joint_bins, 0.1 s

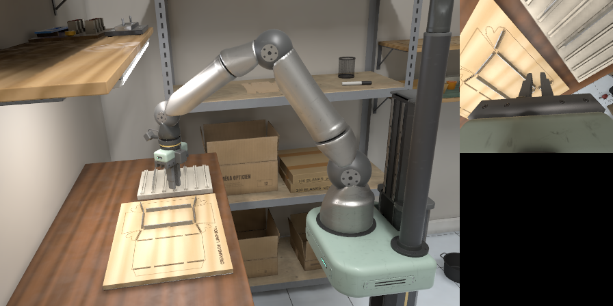R joints 18 27 -5 99 3 54 11, 520 -189 980, 0 1 -100, -58 -82 -1, 16. Torso joints 509. Base. Camera 457 963 1515, -9 -93 -36, -99 12 -5

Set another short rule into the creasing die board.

132 133 122 121 131 132 138 36 128 128 128 128
